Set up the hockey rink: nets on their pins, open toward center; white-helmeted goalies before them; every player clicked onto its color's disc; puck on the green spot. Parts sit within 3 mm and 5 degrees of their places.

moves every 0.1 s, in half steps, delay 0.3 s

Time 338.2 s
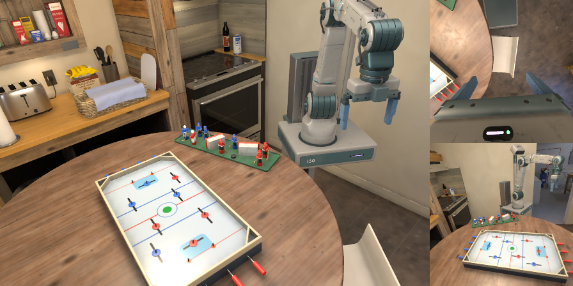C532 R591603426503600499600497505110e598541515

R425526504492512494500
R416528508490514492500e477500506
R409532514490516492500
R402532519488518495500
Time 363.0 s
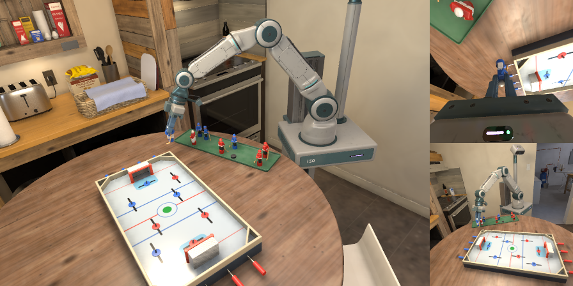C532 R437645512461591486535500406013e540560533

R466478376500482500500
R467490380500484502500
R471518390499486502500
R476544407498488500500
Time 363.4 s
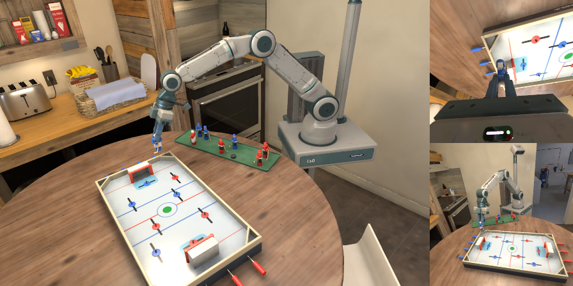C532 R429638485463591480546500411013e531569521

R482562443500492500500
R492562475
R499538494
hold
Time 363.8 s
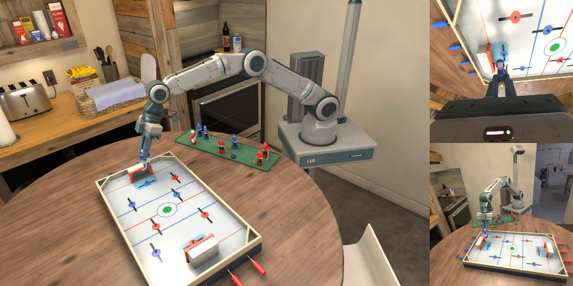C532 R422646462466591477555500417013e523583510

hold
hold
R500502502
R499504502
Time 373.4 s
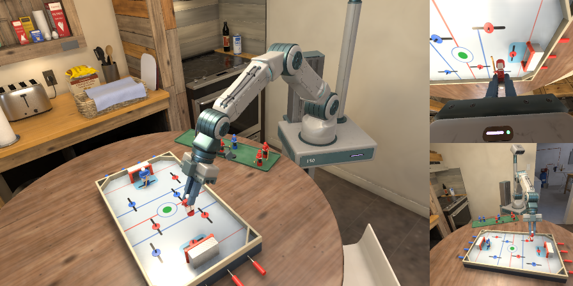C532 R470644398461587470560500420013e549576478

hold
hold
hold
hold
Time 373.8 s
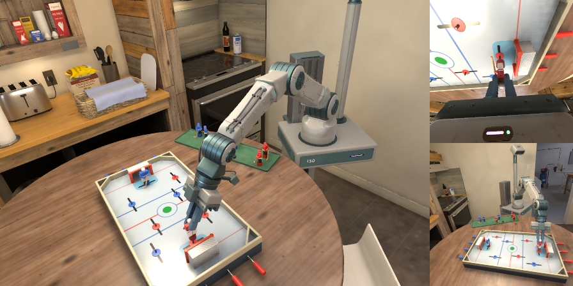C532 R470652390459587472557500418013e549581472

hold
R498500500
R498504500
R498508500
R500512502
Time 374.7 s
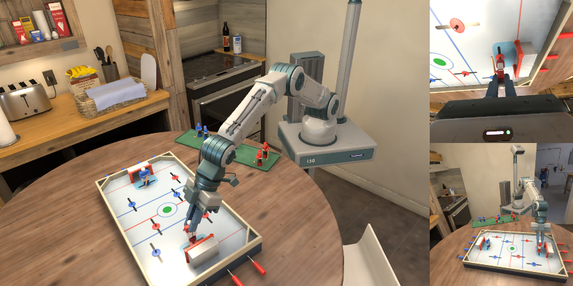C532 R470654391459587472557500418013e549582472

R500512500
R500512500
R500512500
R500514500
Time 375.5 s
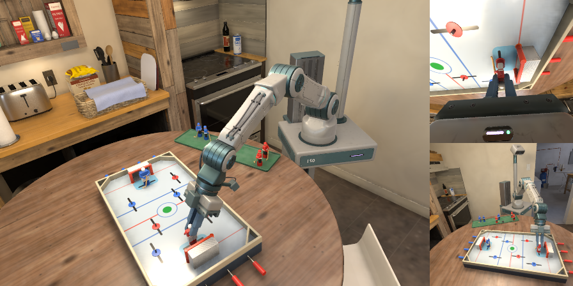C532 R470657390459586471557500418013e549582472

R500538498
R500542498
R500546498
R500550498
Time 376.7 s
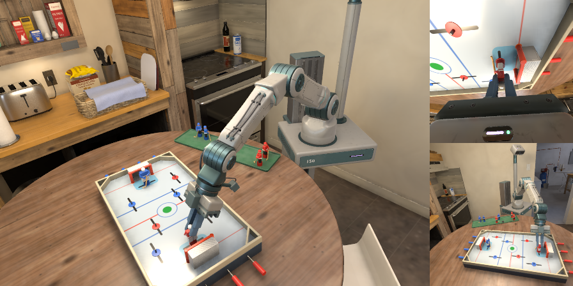C532 R470657390458586471557500418013e549582472

R500504500501500498525
hold
R500502500
R500492502
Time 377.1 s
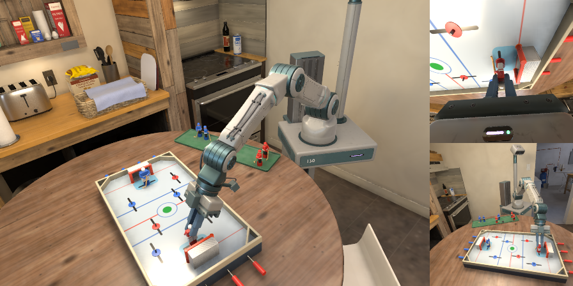C532 R470658390458586471557500418015e549582472

R500468510500502498500
R500446527501504498500
R498448570502512500500
R496466612501520498500
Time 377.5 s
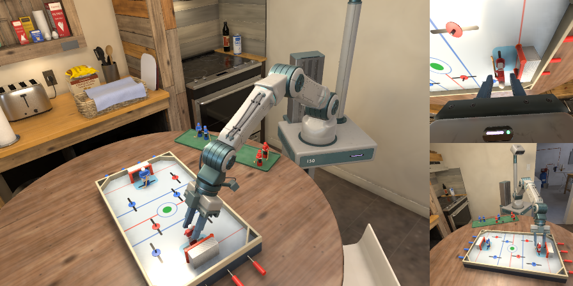C532 R470655391459587472556499417038e549581473

R493484633501524496500
R493498635503524495500
R495504633503524497500
R495504633503524497500
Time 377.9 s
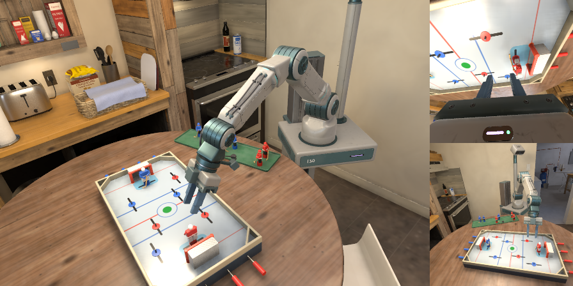C532 R469647412458588478545499411038e554567483

R495504635503524495500
R493506635501526496500
R493506635501524496500
R495506635503524495500
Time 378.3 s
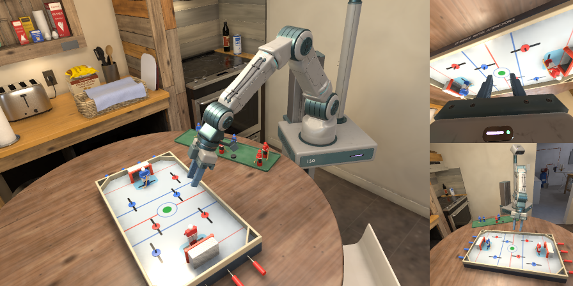C532 R469648441457589487528500404038e559557495

R495506633501524496500e506478550
R495506633501524496500
R493504635501524496500
R493504633501524496500
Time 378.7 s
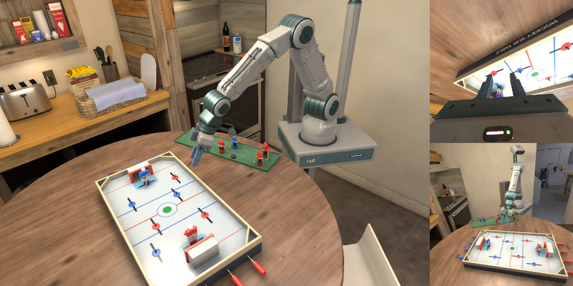C532 R468649471458590495510500401038e562551506

R495506633501524496500
R495504635501524496500
R495504635501524496500
R493506633501526496500
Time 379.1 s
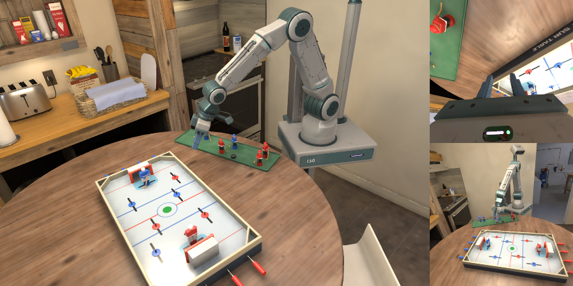C532 R467650500460592503492500400038e563548515

R493506633499524496500
R495506633499524496500
R496510630499524496500
R494516623499522496500e472510540
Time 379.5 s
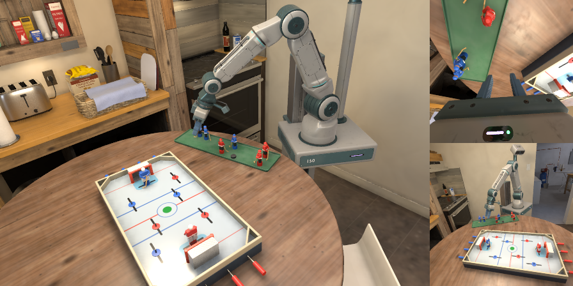C532 R467651529464593509474500403038e561548522

R495528598500518498500
R498532568500512498500
R500520533502506500500
R500506510
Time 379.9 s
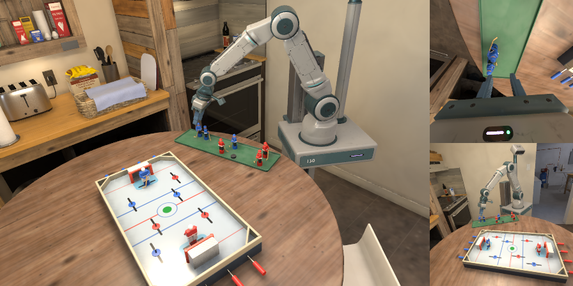C532 R466655555469594514459499409038e555550530

hold
hold
R498516499
R498534499500502500500
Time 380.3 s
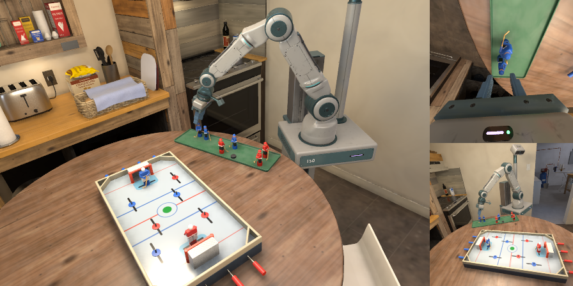C532 R466658560469594515456500410038e553551531

R498540500
R498534500
R500520500
hold
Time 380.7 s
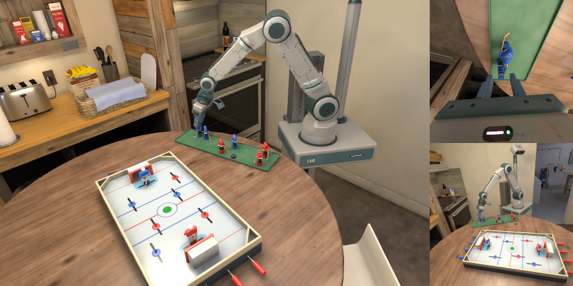C532 R466664560469594516455500411038e550553531

hold
hold
R500500500498500500462
hold
R500500500500500500500
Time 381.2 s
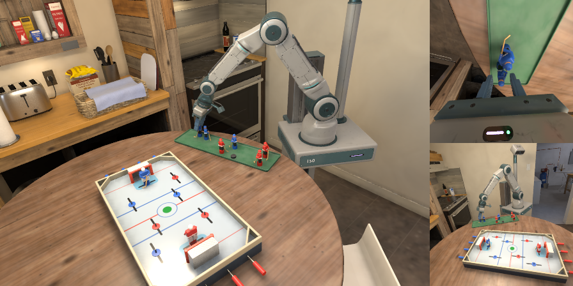C532 R466666560469594516455500411038e548554531

hold
hold
hold
R501466494500498500500
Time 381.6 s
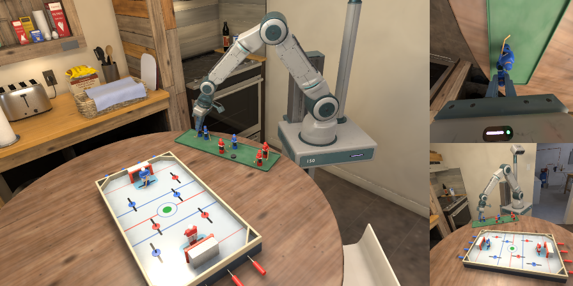C532 R466666560469594515455500410013e548554532

R500434482500496500500
R497424445500486500500
R491434410500476500500
R487454384500470500500
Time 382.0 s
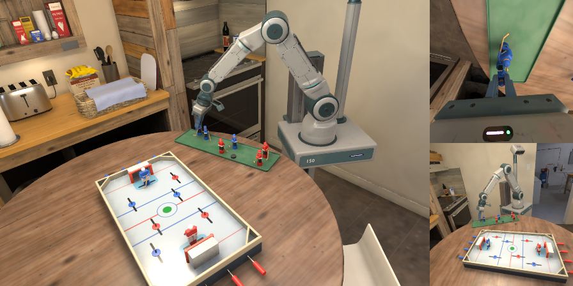C532 R466659558469594515457500410013e552552531

R487472376500468500500
R488484371500466500500
R487492369500466500500
R487494369500466500500
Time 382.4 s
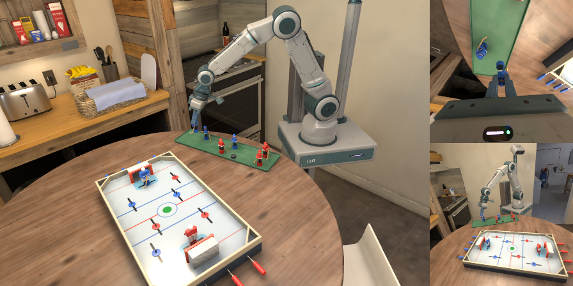C532 R463648535467594508476500403013e558549526

R488494371500466500500e485512479
R488494371500466500500
R486494372498466500500
R487494369498466500500
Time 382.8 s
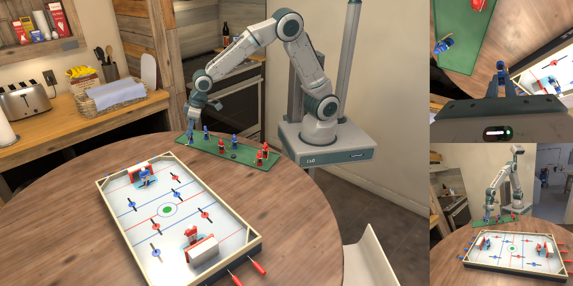C532 R460647507466594500502500400013e557550520

R487494369500466500500
R488494371500466500500
R488496371498466500500
R489502375498468500500
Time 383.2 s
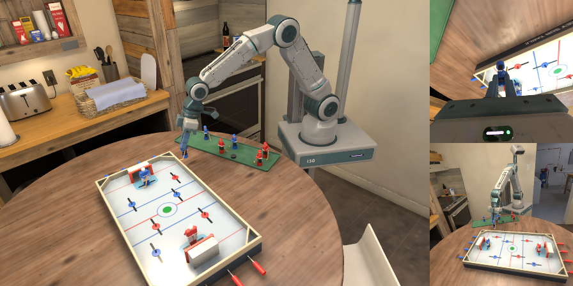C532 R456646478467594491527500404013e551555512

R489510383500470500500
R491524412500476500500
R495534444498486500500
R498524476498494500500
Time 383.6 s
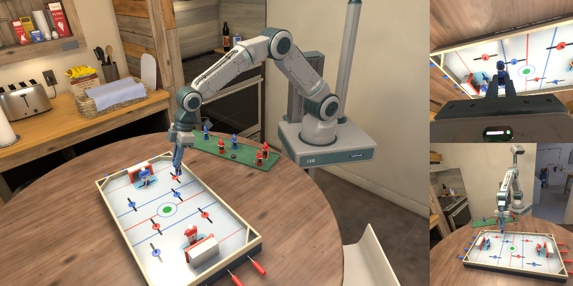C532 R453646451471594483550500413013e543564503

hold
hold
hold
R500500500
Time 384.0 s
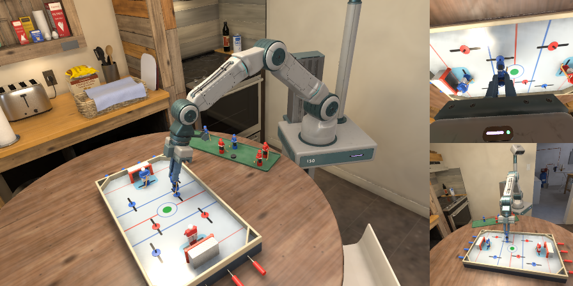C532 R452651444472594481556500417013e540569499

hold
R500502500
R498504500
R498508499
R498510499
R500510500
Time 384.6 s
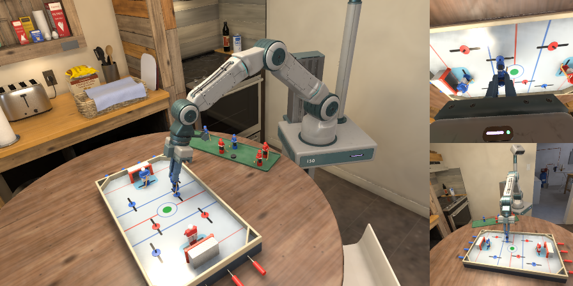C532 R452651444472594481556500417013e540569499

R500510502
R500510500
R500512500
R500512500
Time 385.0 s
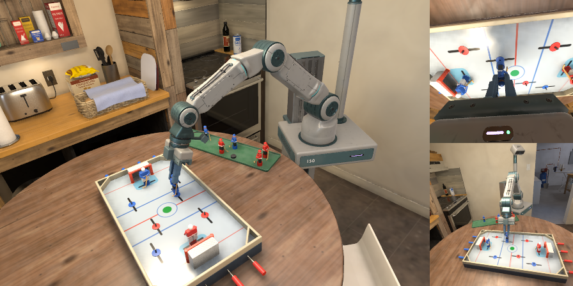C532 R452654444472594481556500417013e539570499

R500512500
R500512500
R500510500
R500514500
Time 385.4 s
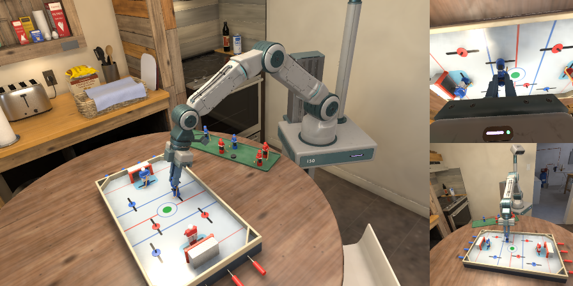C532 R452656444472594481556500417013e538570499

R500518500
R500524500
R500528498
R500534498
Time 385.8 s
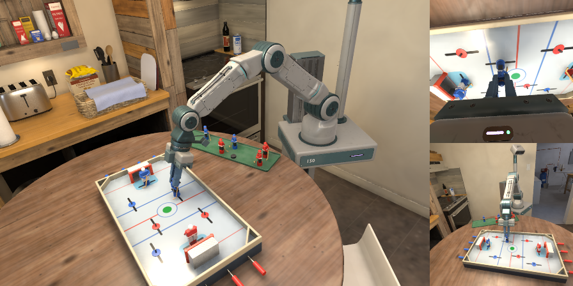C532 R452657444472594480556499417013e538570499

R500538498
R500542498
R500546498
R500552498
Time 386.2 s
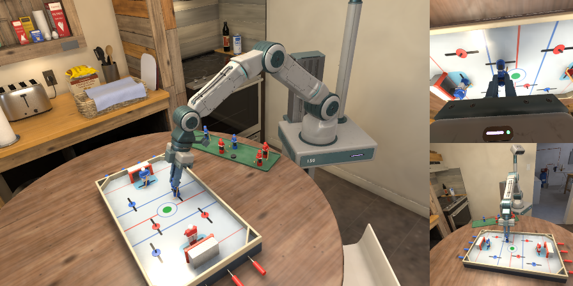C532 R452657444471594480556500417013e538570498

R495504497500500500500
R497504497501500498500
hold
hold
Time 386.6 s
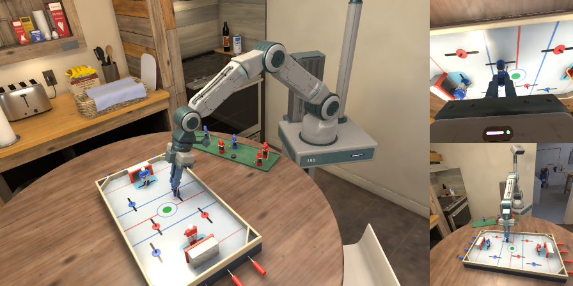C532 R452657444470593480555500417013e539570499

hold
hold
R500504498501498498525
R500502498
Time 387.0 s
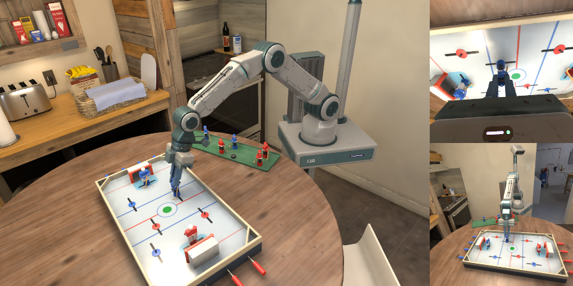C532 R452657444471594480555500417013e539570499

R500500498
R500492502
R503468512500498500500
R507448527499492502500
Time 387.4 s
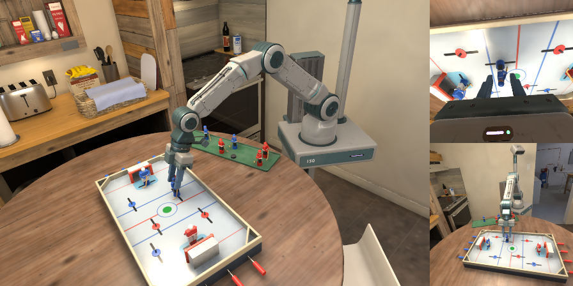C532 R452657443472594481556500417038e538571498

R514452569495480505500
R522468608494470508500
R523486630492464508500
R525498630492462508500
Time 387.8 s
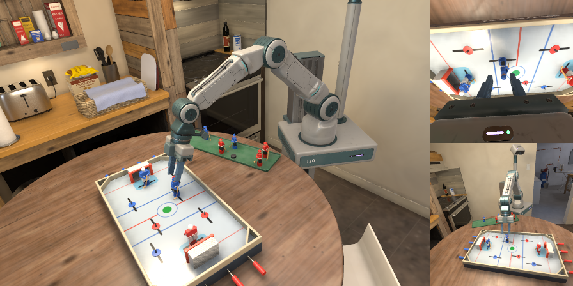C532 R453649450472593477562500422038e542564506

R526504627492462508500
R526506627491462506500
R525508632489462507500
R523508632489462505500e511504613
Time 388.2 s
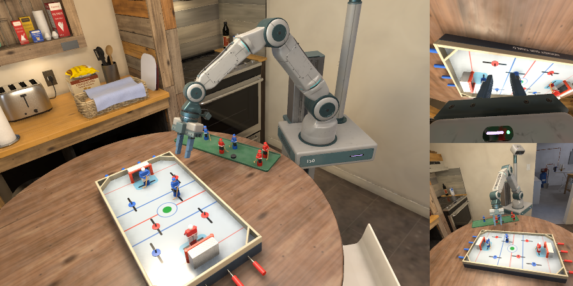C532 R459647478474589464581500441038e547555530

R525508632489464505500
R525508632489464505500
R525508630488462503500
R525510630488462501500
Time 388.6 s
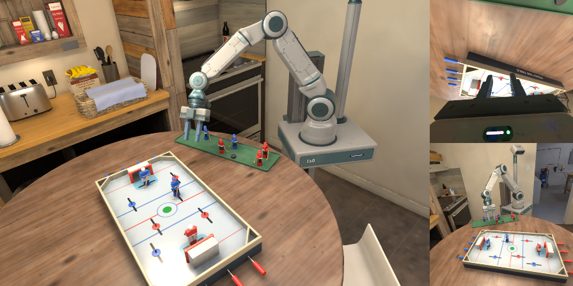C532 R465649506482585450594500466038e551555553

R524516628490462500500
R525520620490466500500
R520528594492474500500
R513534565494480499500
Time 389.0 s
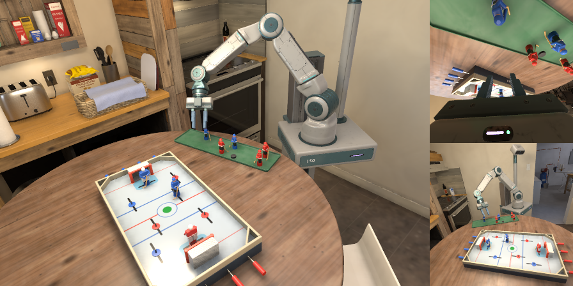C532 R472651534496580440600500493038e551562572

R507522531
R502508510
hold
hold
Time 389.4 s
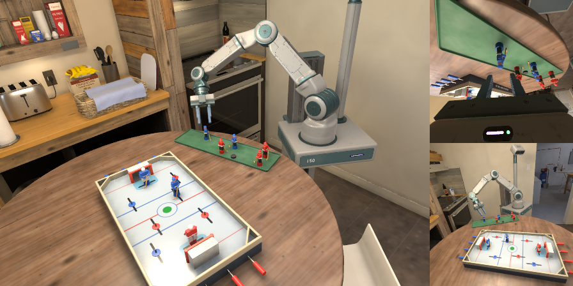C532 R475657549505576435600500508038e549569581

R498518499
R498534499e489520513
R498540499
R500536500
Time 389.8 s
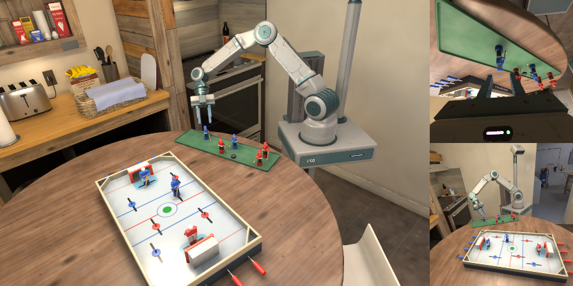C532 R475658549505576436600500508038e549570582

R500520500
hold
R500500500
hold
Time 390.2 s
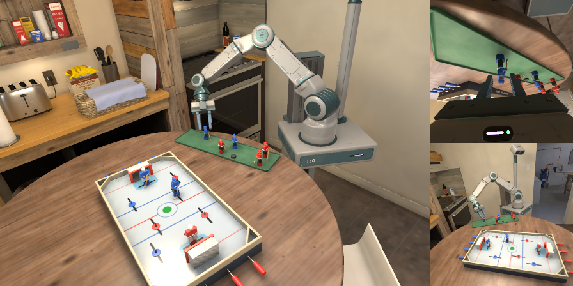C532 R475665549505576436600500508038e546574584

R500500500500500500462
R500500500
hold
hold
hold
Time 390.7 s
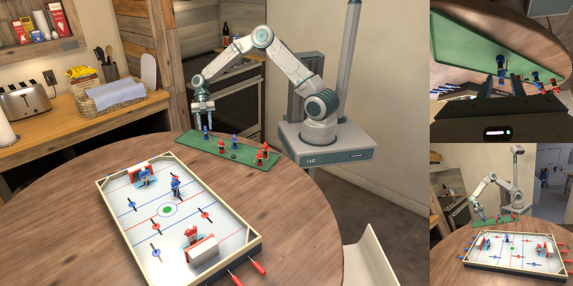C532 R475665549505576436600500508017e546574584

hold
R495470489500502500500
R487442472500506500500
R471434439502514500500
R456442410500524500500
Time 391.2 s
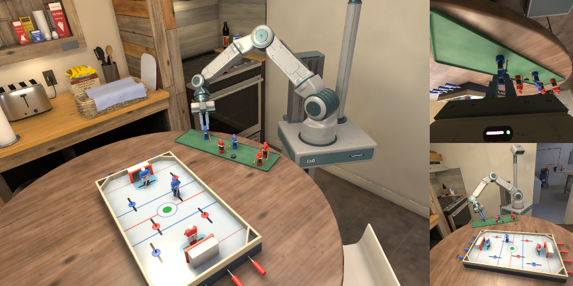C532 R474663549505576436600500507013e547573583

R446454394500528500500
R445462390500528500500
R442466388499530502500
R442468386499530502500
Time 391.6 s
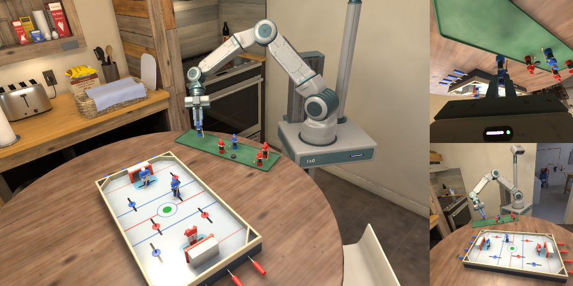C532 R465651532495577436600500492013e547566573

R444470388500530500500
R444470388500530500500
R442470388499530502500
R442468388499530502500
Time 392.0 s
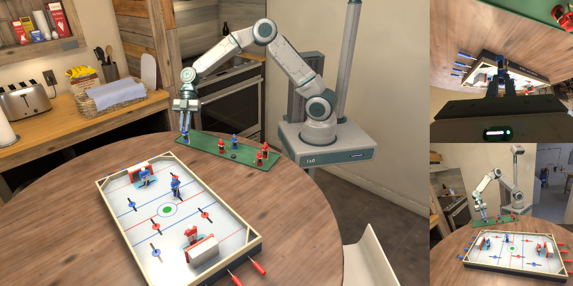C532 R452644507482577439596500471013e542563559

R444468388500530500500
R444470388500530500500
R442470388500530502500
R443472390500530502500
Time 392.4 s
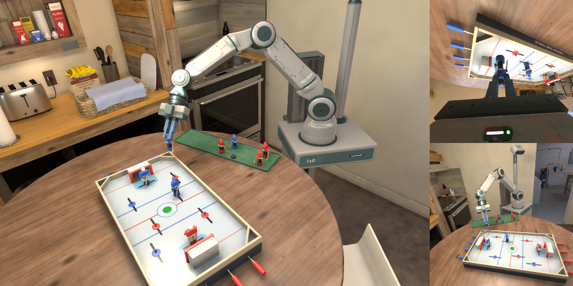C532 R440637483468577444587500450013e537563542

R443474390500530500500
R443482390500530500500
R443504392500530502500
R447528400500528502500
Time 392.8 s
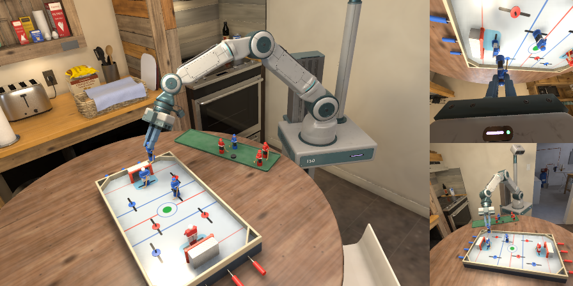C532 R427631459457577453573500432013e532569520

R459560423500522500500
R472582451500514500500
R484582477500508502500
R494570493
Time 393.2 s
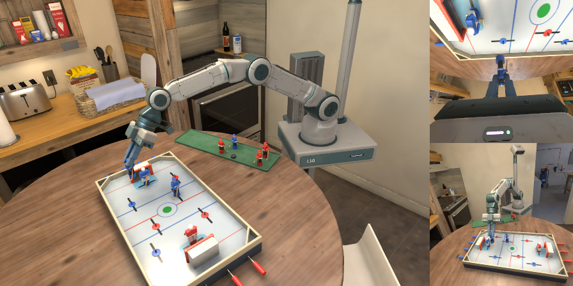C532 R416636438448577462559500419013e526586498

R500540500
R500514502
hold
hold
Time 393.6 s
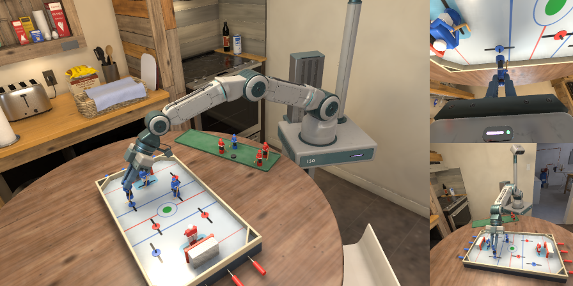C532 R414650434446576464556500417013e524593494

R500502500
R498504500
R498506499
R498508499
R500510500
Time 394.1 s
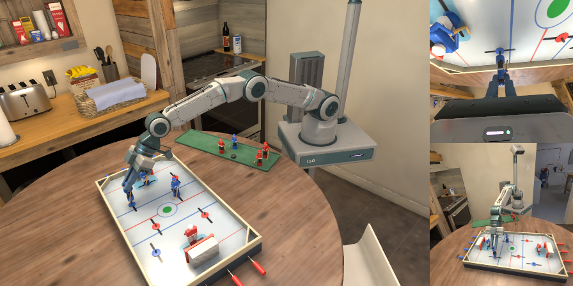C532 R414651434447577464556500417013e523593494

R500510500
R500510500
R502512500
R500512500
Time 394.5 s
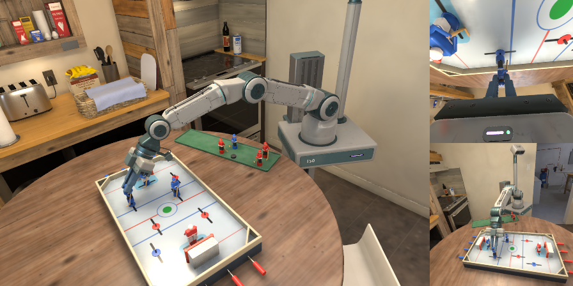C532 R413653434446577464556500417013e523594494

R500510500
R500510500
R500512500
R500514500
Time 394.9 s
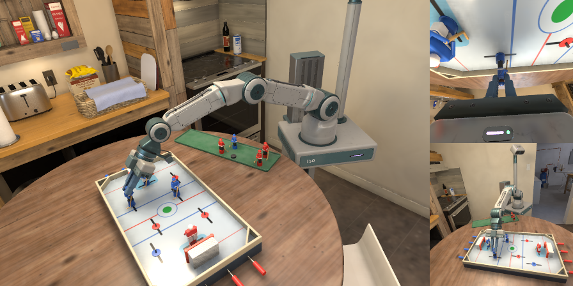C532 R413655434447577464556500417013e523595494

R500520500
R500524500
R500530500
R500534500
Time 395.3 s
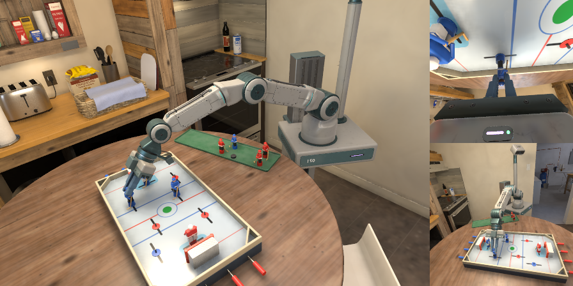C532 R414656434446576464556500417013e523595494

R500540500
R500544500
R498548500
R498552499
